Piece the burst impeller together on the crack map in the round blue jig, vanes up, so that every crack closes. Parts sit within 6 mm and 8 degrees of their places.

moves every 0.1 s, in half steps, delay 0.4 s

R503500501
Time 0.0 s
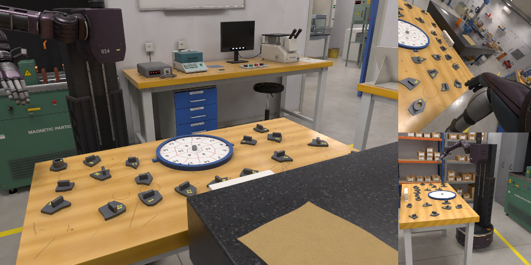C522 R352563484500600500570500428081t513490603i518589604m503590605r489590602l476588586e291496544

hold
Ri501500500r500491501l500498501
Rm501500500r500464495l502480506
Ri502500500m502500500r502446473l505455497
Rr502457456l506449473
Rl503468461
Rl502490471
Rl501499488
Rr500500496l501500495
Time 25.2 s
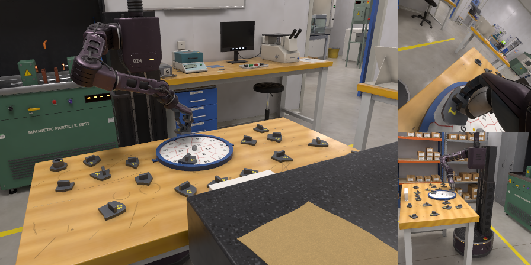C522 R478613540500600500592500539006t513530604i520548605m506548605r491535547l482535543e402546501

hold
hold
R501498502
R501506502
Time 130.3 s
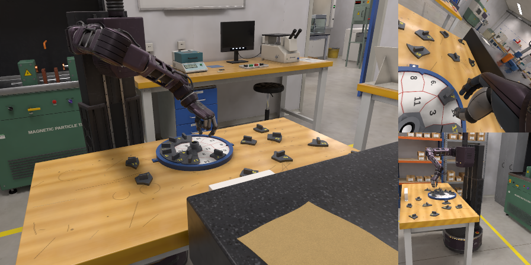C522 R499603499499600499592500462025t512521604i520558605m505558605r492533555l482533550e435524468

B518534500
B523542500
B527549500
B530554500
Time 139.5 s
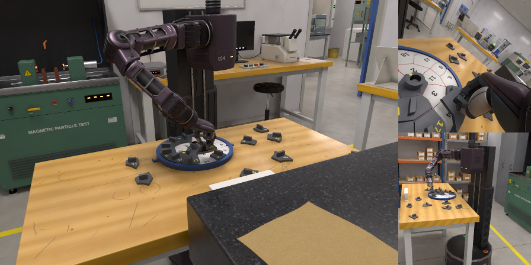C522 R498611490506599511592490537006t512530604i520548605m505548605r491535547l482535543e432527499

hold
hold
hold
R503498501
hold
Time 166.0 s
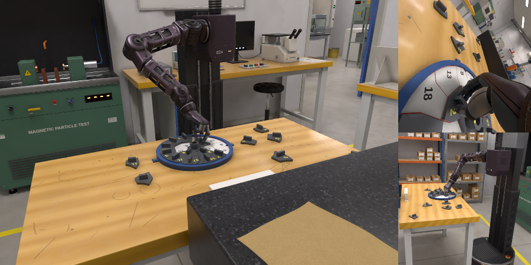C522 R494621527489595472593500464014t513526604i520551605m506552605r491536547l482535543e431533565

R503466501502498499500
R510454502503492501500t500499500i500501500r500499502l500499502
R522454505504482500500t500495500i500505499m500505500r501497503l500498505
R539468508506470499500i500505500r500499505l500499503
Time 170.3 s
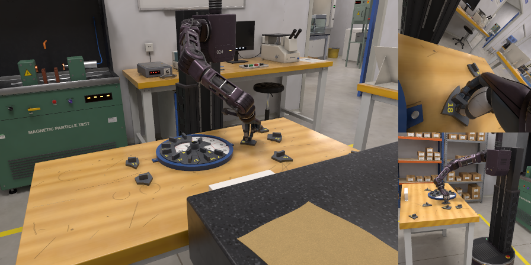C522 R544625535500600500550500587008t513527605i520548606m505548606r492534556l482533551e488546545

Rt502513495i498494498m500494497l501500498
R502492504500504500500l501500498
R502480504500508500500t501513496i499493497m499493497r500500498l501501498
R493466503500518500500r500500498
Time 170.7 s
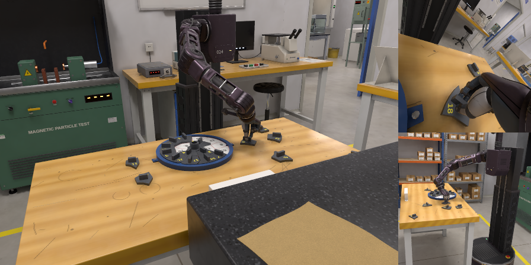C522 R544625535500600500550500587007t513528605i520547606m505547605r492534555l482533550e488546545

R478452504497530499500r500500498l500500498e436458490
R455444508495544498500e401444495
R431442512493554499500i499493498r500500498l500500498e373440511
R406450515493564499500e355444530
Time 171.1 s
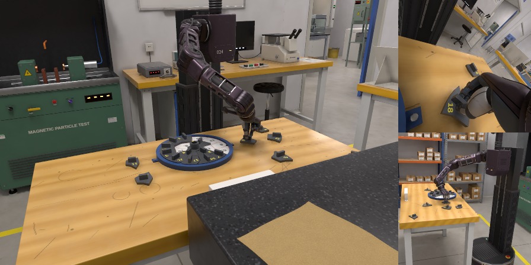C522 R544622536500600500555500584005t513529605i520547605m505547605r492534552l483533547e485544544

R387462517490568498500e350446548
R375478521491572500500r500501498l500501498
R372488524491572500500
R380494522492570502500
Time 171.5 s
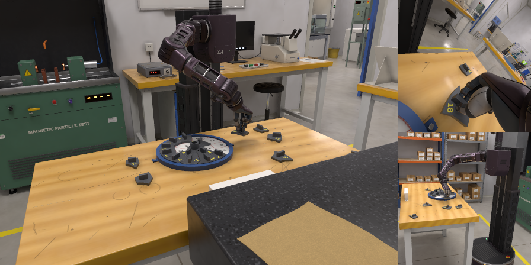C522 R531611537500600495580503560005t513529605i520547606m505547605r492534550l482533545e462533546

R397496519492562502500
R420500513493550503500r499501499l500501499
R444506508495538504500
R467512504497526503500
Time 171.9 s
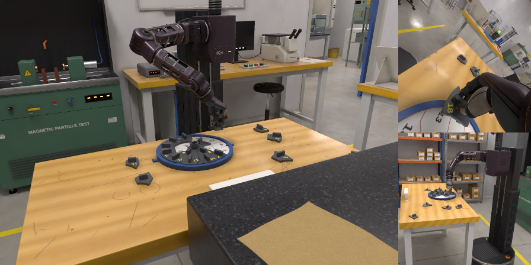C522 R506608540497599489599505516005t513529605i520547606m505547605r492535548l482534543e435527561

R484514503
R494516501501504502500
R498514501501502502500
hold
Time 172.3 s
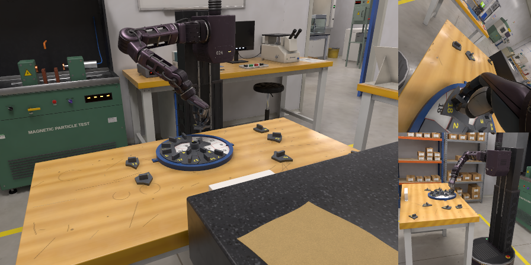C522 R494609542492599487599506488005t513529605i520547606m505547605r491535547l482535542e425527572

R503504501
hold
hold
hold
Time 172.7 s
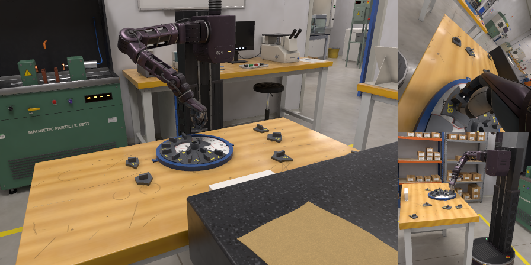C522 R493612542491599488599507486005t513529605i520547606m505547605r491535547l482535542e425528572

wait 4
R504500500
hold
hold
R501498502
R502500504499500498500
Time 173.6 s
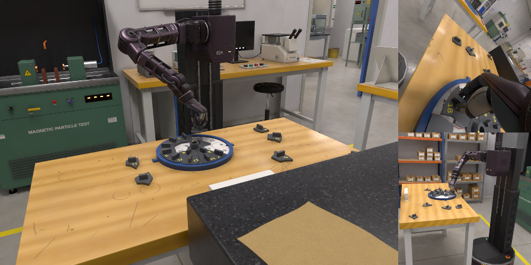C522 R493612542491599488599507486005t513529605i520547606m505547605r491535547l482535542e425528571

R503514503498498492500
R503530503498496486500
R501534502499498489500
R501526502i498493497m500494498r500501500
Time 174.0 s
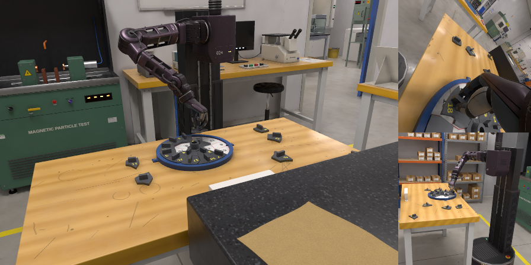C522 R493612542491599487599507486005t513529605i520547606m505547605r491535547l482535542e425528571

R503518501
R503514503500500500500
R503508505
R499502507
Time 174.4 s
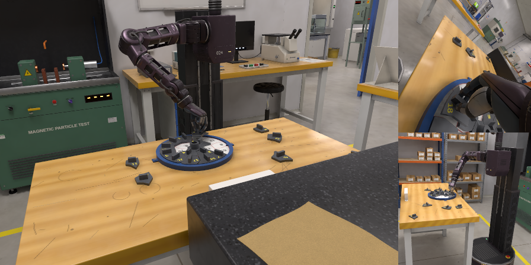C522 R493618542498599487599500487005t513529605i520547606m505547606r491536547l482535542e427529569

R498500505504500500500e498502505
R499502503510500498500e501506502
R499504498515500495500
R502504495517500494500
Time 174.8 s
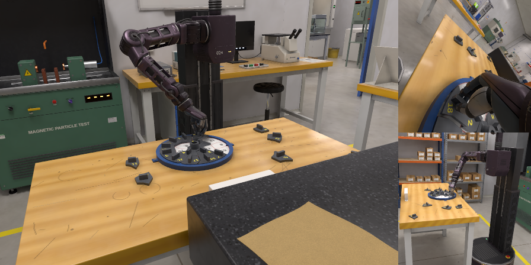C522 R493620542498599487599500487005t513529605i520547605m505547606r491536547l482535542e428529568

R502504495514500496500
R502506499510500498500t501510497i499495498m500496498
R503504501t500503499i500498499m500498499
R503502501502500499500t500499500i500501500m500501500
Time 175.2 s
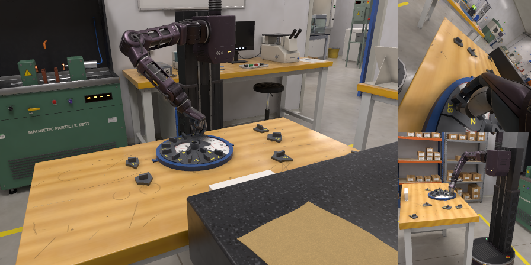C522 R492621542501600496599499487005t513529605i520547605m505547606r491536547l482535542e429530568

Rt500497500i500503500m500503500
Rt500495500i500505500m500505500
Rt500495500i500507500m500508500r500499504l500499503
Rt500498500i500505500m500505500r500499503l500499502
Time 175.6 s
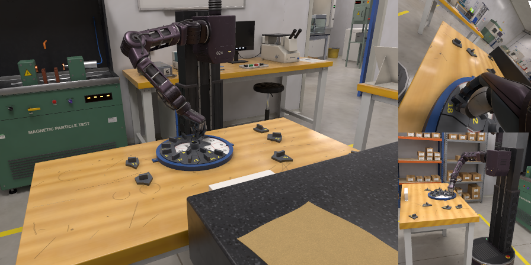C522 R493622542502600500599498487007t513527605i520547605m506547606r491536547l482535542e430531567

Rr500498505l501498505
Rt500501500r500500503l500499502
Rr500501503l501498503
Rt500502499r500500502l501499502
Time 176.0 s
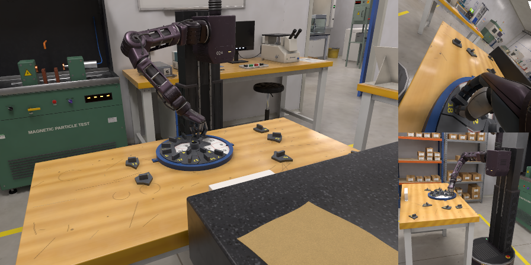C522 R492622542502600500599498487017t513523605i520553605m506554606r491535549l481535544e430531567

Rr500500502
Rt500501500l500500501
Rr500500501l500500501
R502490504r500499501
R502474504
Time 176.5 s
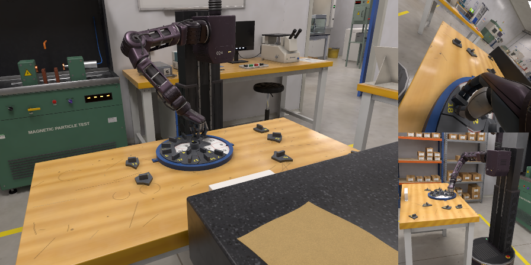C522 R492622542502600500599498487017t513525604i520554605m506555606r491535554l482532549e430531567

R510458498500504500500l500501501
R525452488500508500500
R548460475500516500500t500496500i500504500m500503499
R570476461500524500500
R595488447498532501500t500496500e556514445
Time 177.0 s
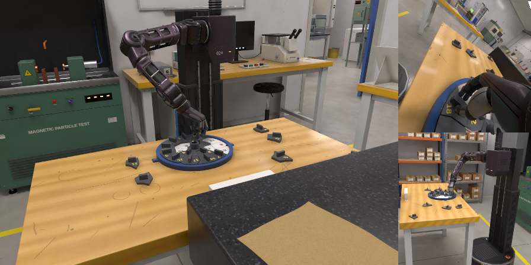C522 R493618542502600500599498486017t513525605i520554605m506555606r491534555l482532550e428529569

R610496438499538503500e571528439
R621500433499542503500m500501500e584544439
R627500426498546501500e598546439
R628500425498546501500e607546446
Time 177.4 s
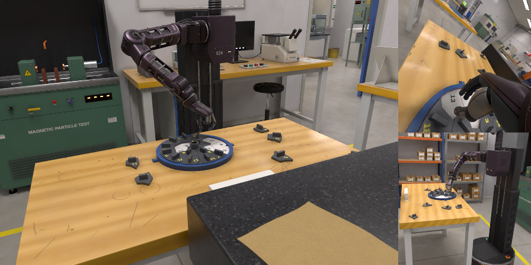C522 R505612534502600500596498473024t513521605i520558605m506557605r491534555l482533550e433530563

R628500425498546501500e619542452
R628502425500546500500
R627502426498546501500
R620502431498544501500
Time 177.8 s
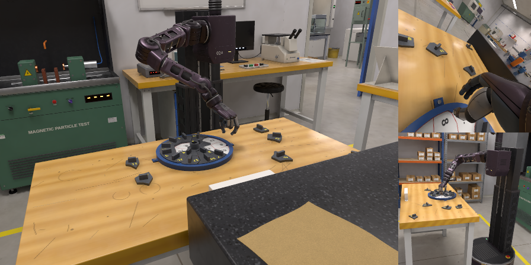C522 R528612520500600499585499447025t513521605i520558605m506558605r491534555l482533550e452538551

R608506439499540503500
R586510451499532503500
R559512466498524501500
R535514480498516501500
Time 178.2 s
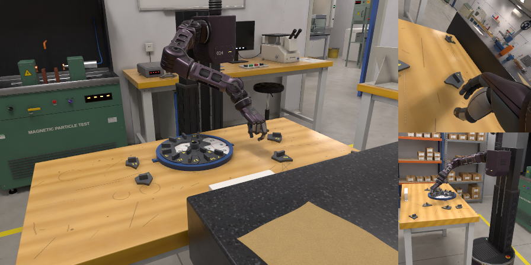C522 R553613506499600499565500424025t513520605i520558605m506558605r491534555l482533550e478545544

R517518490500510500500e539506508
R509516496
R504514500
R501510502
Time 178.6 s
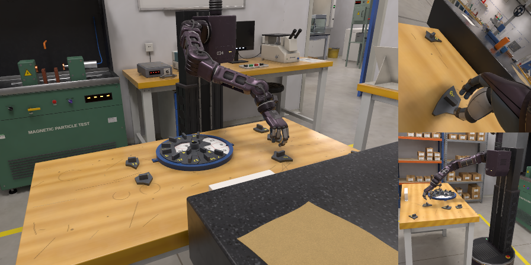C522 R566615498498600500551501414025t513520605i520558605m506558605r491534555l482533550e496549546

hold
R499500503
hold
hold
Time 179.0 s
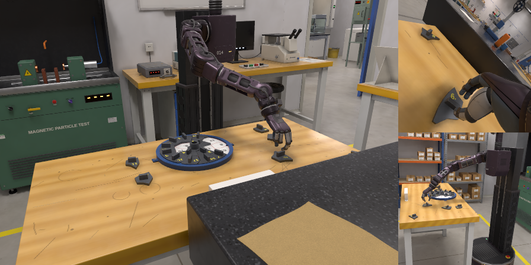C522 R567618497498600500549501413025t513520605i520558605m506558605r491534555l482533550e500549546

hold
hold
R499498503
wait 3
R500508504499498498500t500503500i500499500m500499500
R500520504498496496500t500508498i499497499m500497499r500500499l500500499
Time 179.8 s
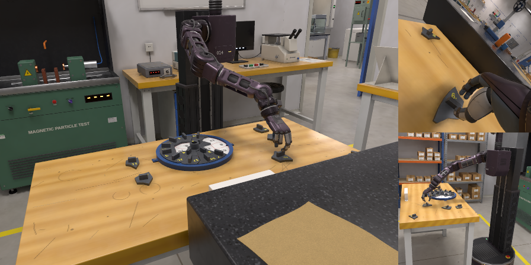C522 R567618497498600500549501413025t513520605i520558605m506558605r491534555l482533550e499550547

R500528504t500506500i500495500m500496500r500500501l501500500
R502526504499498498500m500496500
R502520504t500501501i500497501m500496501r500500501
R501510502t500503500i500495500m500496500
R501502502t500504500i500494500m500495500
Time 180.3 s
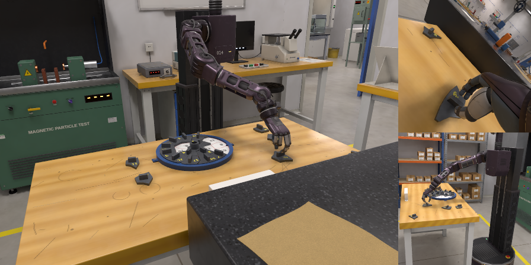C522 R567621497500600499551500414017t513526604i520556605m506556604r491534555l482533550e499552547

Rt500505500i500494500m500495500
Rt500504500i500494500m500495500
Rt500503499i499498499m500499499
Rt501508497i499497498m499498498r500500498l500500499
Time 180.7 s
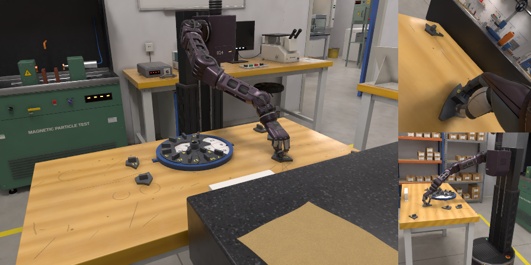C522 R567624497500600499551499414009t513529605i520550606m506551605r492534556l483533550e501553548

Rt501513495i499495497m499496497l500500498
Rt501513495i499494498r500500497
R501492502500502500500t501512496m500495498l500500498
R501480502500504500500r500500498l501500498
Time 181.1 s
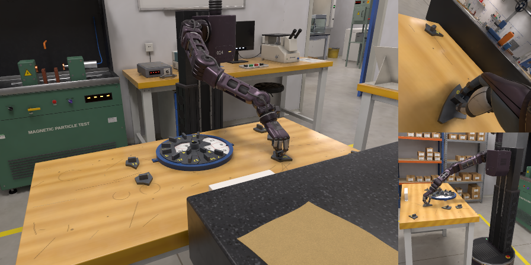C522 R567624497500600499551499414007t513529605i520548606m506549605r492534556l483533550e500553548

R493466503500510500500i498493498r500500498
R480452509501518502500r500500498l500500498
R455444517500524504500
R431440523501530506500r500500498l500500498
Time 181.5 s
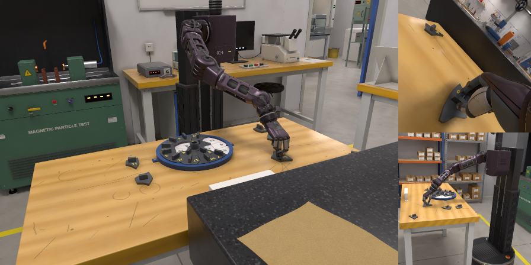C522 R567623497500600500550500413006t513531604i520549606m505549605r492534553l482533547e500553548

R407448528502536508500e418466485
R387462533504540509500r500500498l500501498e413470492
R374478537505542511500e410478500
R370488538505542511500e413484507
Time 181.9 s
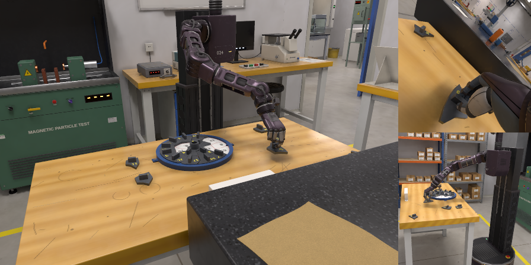C522 R559614500498600500537501407006t512531604i520548606m505549605r492534551l482533545e491548545

R378496537505540511500t502511496r500501499l500501499e422472508
R392498533506536508500e441466505
R414500524506530508500e453462504
R440506519505522506500e472470502
